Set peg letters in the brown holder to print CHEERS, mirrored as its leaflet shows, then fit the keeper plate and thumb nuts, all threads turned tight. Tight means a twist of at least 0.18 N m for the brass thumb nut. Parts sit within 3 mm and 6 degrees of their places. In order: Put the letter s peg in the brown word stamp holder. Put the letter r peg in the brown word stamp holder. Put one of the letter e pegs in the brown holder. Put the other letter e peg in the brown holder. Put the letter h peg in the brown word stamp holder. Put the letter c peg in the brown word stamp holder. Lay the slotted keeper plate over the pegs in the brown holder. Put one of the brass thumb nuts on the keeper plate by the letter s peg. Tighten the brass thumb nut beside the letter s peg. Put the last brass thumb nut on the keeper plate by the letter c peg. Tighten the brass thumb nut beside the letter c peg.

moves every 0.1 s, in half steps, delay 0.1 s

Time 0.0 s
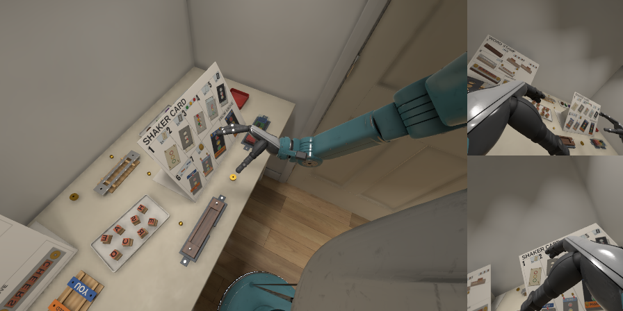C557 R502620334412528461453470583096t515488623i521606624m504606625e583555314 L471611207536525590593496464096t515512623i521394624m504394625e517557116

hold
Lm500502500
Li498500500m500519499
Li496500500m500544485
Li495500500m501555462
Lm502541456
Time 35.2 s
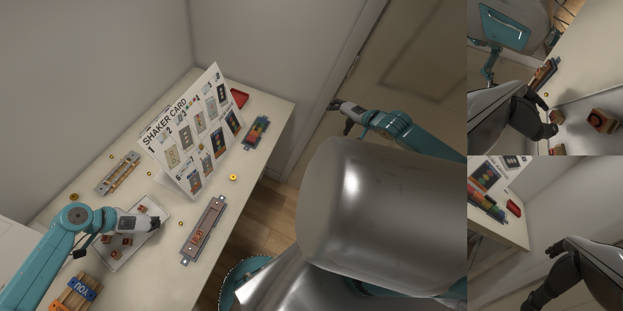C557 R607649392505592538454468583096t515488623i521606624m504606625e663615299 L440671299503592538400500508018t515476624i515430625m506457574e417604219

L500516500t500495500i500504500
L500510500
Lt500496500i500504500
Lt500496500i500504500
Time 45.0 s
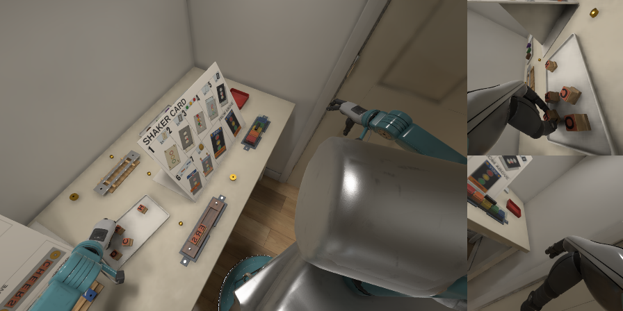C557 R607649392505592538454468583096t515488623i521606624m504606625e663615299 L409674286461592502497501400009t515470624i515437625m507456574e420599196

Lt500499499i500502499
Lt501494499i501506498m500500498
Lt501490497i501510496m500500497
Lt501489497i502510497
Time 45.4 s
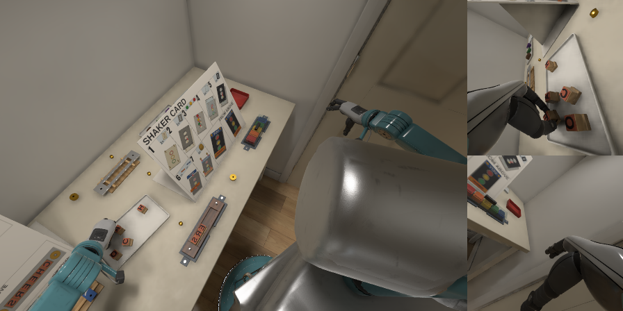C557 R607649392505592538454468583096t515488623i521606624m504606625e663615299 L409674286461592502497501400007t515470624i515438625m507456574e420599196

L500484500t501488497i502511497m500500497
L500456500t501489497m500500497
L508430511501494492500m500500497
L519418531505484479500m500500497
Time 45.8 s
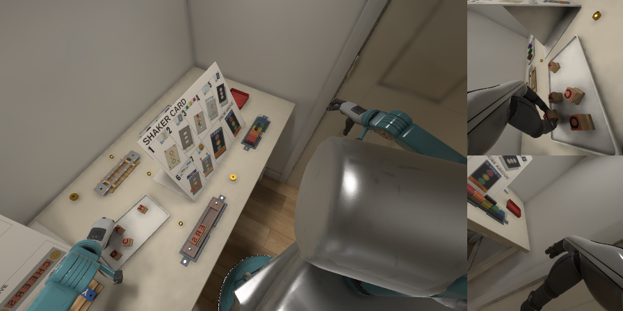C557 R607649392505592538454468583096t515488623i521606624m504606625e663615299 L408670286461592502497501400006t515468624i516439625m507456570e421598194

L537430551506474464500
L556454566507462454500m500500497
L580474564507454456500
L602486550505450467500m500500497
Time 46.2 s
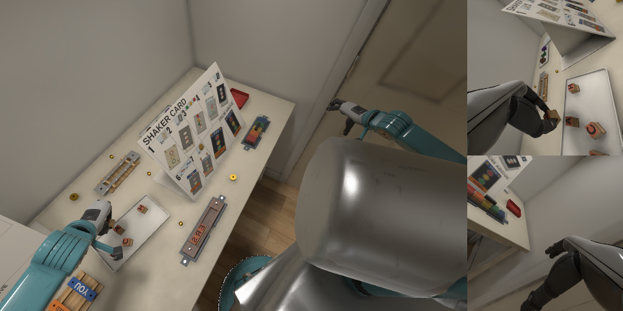C557 R607649392505592538454468583096t515488623i521606624m504606625e663615299 L417656296483599501515503401006t515468624i516439625m507456567e419596201

L619494531503450481500e487508583
L626498516503452493500m500499498e495512604
L631502509498452502500e503518637
L631508505489452508500e524526679
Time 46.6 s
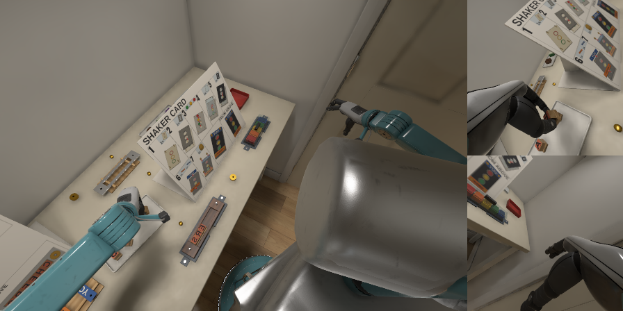C557 R607649392505592538454468583096t515488623i521606624m504606625e663615299 L441655303498600500549501413006t515468624i516439625m507456564e416598218

L626512501480452513500e556530706
L624514500473454519500e590514710
L617518499467458524500e619466701
L605526499468462526500e638440672
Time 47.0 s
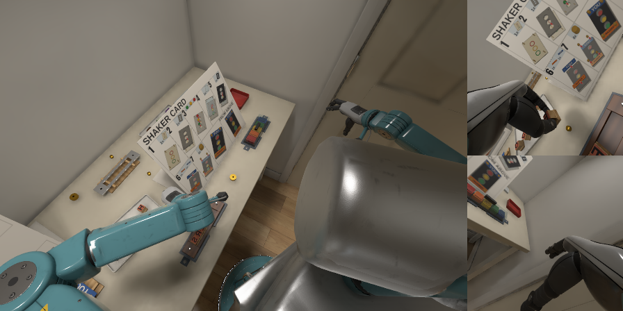C557 R607649392505592538454468583096t515488623i521606624m504606625e663615299 L468657303492599487576498435006t515468624i516439625m507455563e426603258

L585534498474466525500e634452626
L550538498484480515500e593476570
L518538499493492505500e545490529
L502530500e518492511
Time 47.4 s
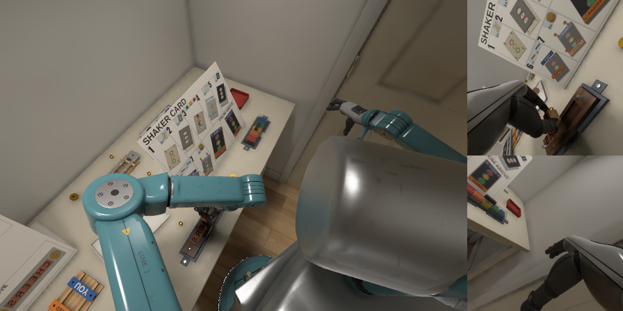C557 R607649392505592538454468583096t515488623i521606624m504606625e663615299 L485663302481593467588501453007t515468624i516439625m507455563e452594285

L502518500e511492506
L502508502e505490503
Le507488503
L498502500
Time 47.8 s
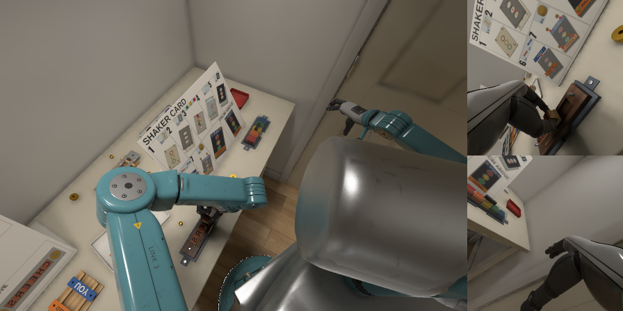C557 R607649392505592538454468583096t515488623i521606624m504606625e663615299 L486667302481592466589501454006t515468624i516439625m507455563e455592287

hold
hold
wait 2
L502500498500500502500
L503502495504498510500
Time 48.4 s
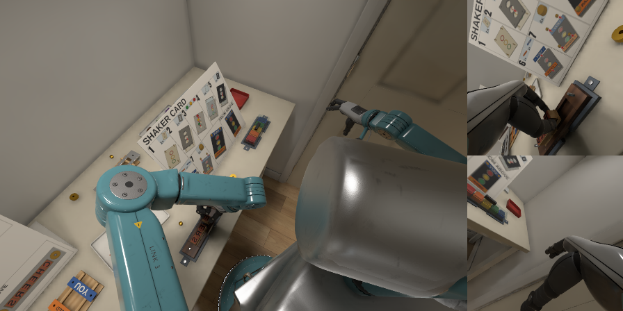C557 R607649392505592538454468583096t515488623i521606624m504606625e663615299 L485668302482592466589501454006t515468624i516439625m507455563e455591287

L503502493509498519500e522522513
L503504491512500522500
L503504493509500519500
L501506496504500512500
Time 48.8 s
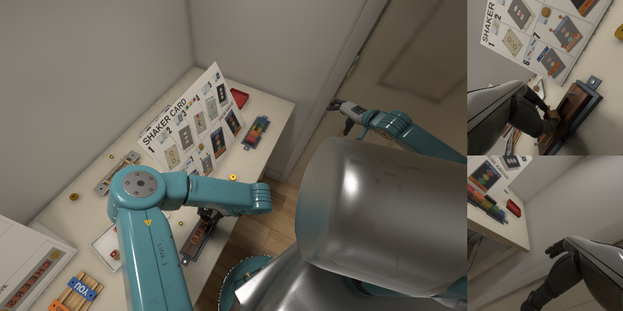C557 R607649392505592538454468583096t515488623i521606624m504606625e663615299 L485668301472591471588513455006t515468624i516439625m507455563e459594289

L502506498
L502506498
L502504500499500496500
L498504502493500485500
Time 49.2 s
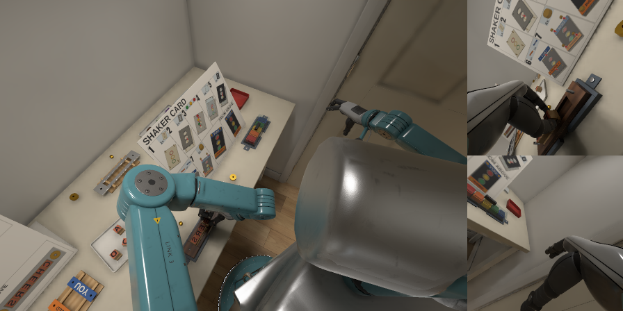C557 R607649392505592538454468583096t515488623i521606624m504606625e663615299 L486669300467590472588518455006t515468624i516439625m507455563e462596290

L492504503488500476500
L490506502490500479500e467488483
L492508499494500487500
L496508499
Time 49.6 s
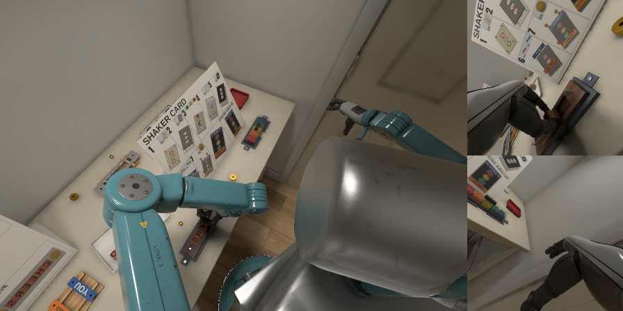C557 R607649392505592538454468583096t515488623i521606624m504606625e663615299 L485670300479592467589504455006t515468624i516439625m507455563e456595288

L500506500
L500504500
hold
Lt502489497m500500499
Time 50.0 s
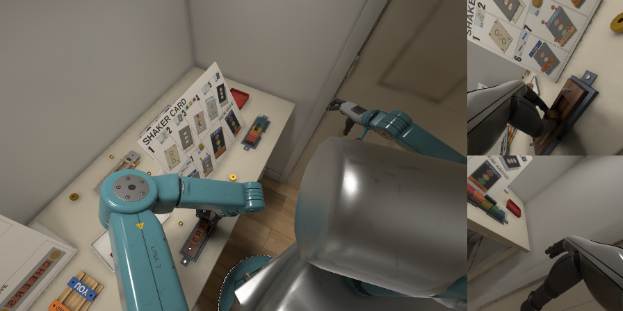C557 R607649392505592538454468583096t515488623i521606624m504606625e663615299 L485672300481592466589502455006t515468624i516439625m507455563e455595287

hold
Lt502490497i501510497
L500500500t501496499i501504499
Lt500501500i500499500m500500501
L500498500
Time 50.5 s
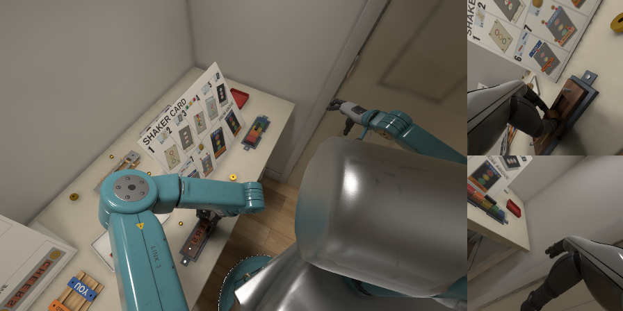C557 R607649392505592538454468583096t515488623i521606624m504606625e663615299 L485672300481592466589502455007t516469624i516439625m507455563e455595287

Lt500502500i500499500
Lt500502500i500498500
Lt500504500i500496500
L498480502500502500500t500506500i500493500m500500503e502470502
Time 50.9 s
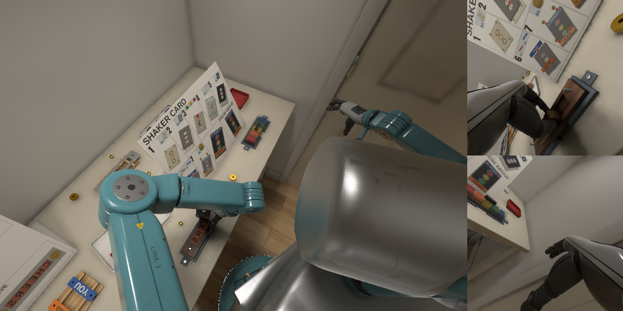C557 R607649392505592538454468583096t515488623i521606624m504606625e663615299 L485671300481592466589502455010t515471624i516437626m507455564e455595287

L499450504500504498500t500504500m500502507e500438498
L492422513503520491500t500503500m499502508e481418481
L484404523507540483500i499499500m499501507
L477398532509556480500
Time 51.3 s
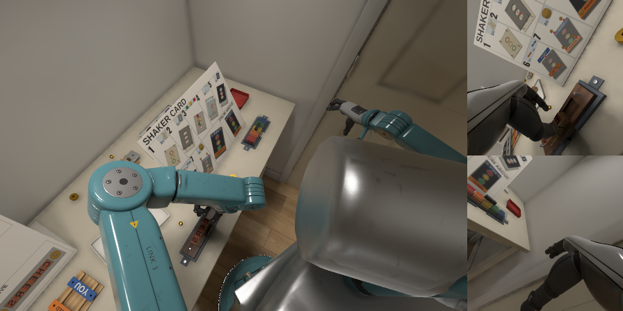C557 R607649392505592538454468583096t515488623i521606624m504606625e663615299 L484662301481593468586500449017t515476624i516430626m507457570e453584285

L474400539511564480500
L474402541511566480500
L472404541511568482500m500500501
L470404539512570486500
